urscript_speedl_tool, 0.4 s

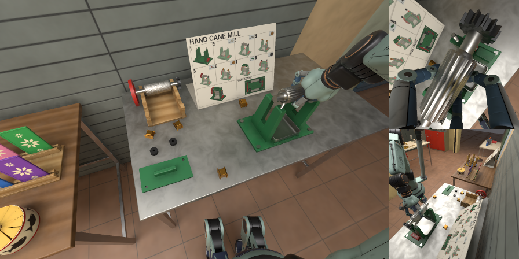R 358 401 424, 4 86 50, 29 47 -83, 36, tips 0 -35 145, 10 19 141, -11 17 142. Base. Camera 593, 0 82 57, 100 0 0

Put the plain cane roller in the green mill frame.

speedl(in_tool([-0.010, 0.025, 0.053, 0.00, 0.03, 0.02]), a=5)
rq_move(217)
set_thumb([0.000, 0.000, 0.000])
set_index([0.000, 0.000, 0.000])
set_middle([0.000, 0.000, 0.000])
set_base([0.000, 0.000, 0.000])
